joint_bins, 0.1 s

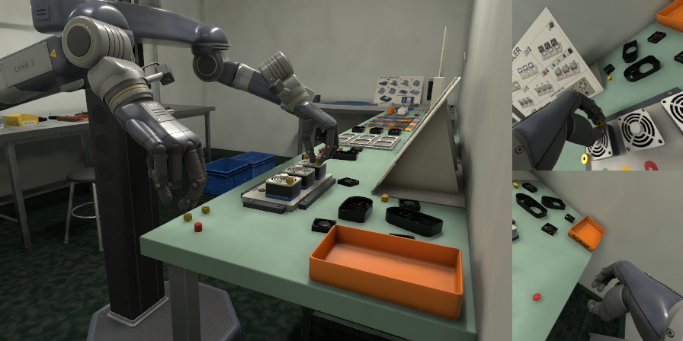R joints 91 76 -77 104 73 -69 11, 449 -417 99, 0 0 -100, 100 -1 0, 23, tips 15 28 125, 23 66 126, 6 66 125, -10 40 66, -21 39 59. L joints 17 70 -75 98 33 -101 76, 512 33 74, 0 0 -100, -99 -17 0, 6, tips 15 -35 124, 24 -56 125, 6 -57 125, -10 -42 56, -22 -42 51. Torso joints 477. Base. Camera 775 -791 267, -45 85 -26, 88 47 0

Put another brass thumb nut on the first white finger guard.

128 128 128 128 128 128 128 61 128 128 128 128 128 128 128 128 128 128 128 128 128 128 128 128 128 128 128 128 128 128 0 128 128 128 128 128 128 128 128 128 128 128 128 128 128 128 128 128 128 128
